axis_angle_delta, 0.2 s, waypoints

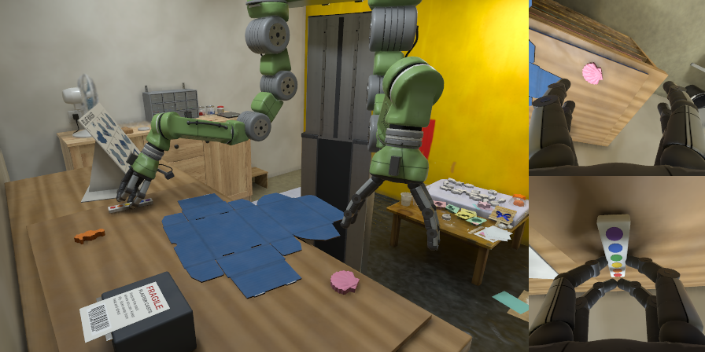R 553 -409 41, 51 -29 -81, 50 87 0, 23, tips 18 -19 147, 18 20 147, -18 7 143, -18 -7 143. L 539 330 140, 20 0 -98, 0 100 0, 126, tips 18 74 147, 18 -74 147, -18 -74 147, -18 74 147. Base. Camera 1116 430 442, -80 -50 -34, -53 85 -2

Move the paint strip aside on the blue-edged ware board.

right position: 0.0 0.0 -0.6; rotation: -0.75 0.33 -0.57 0.2; gripper: 0.8; thumb: 0.0 0.6 -0.2; index: -0.1 -0.9 -0.3; middle: 0.0 0.3 0.1; ring: 0.0 -0.3 0.1
left position: 0.0 0.0 0.0
base: 0.0 0.0 0.0
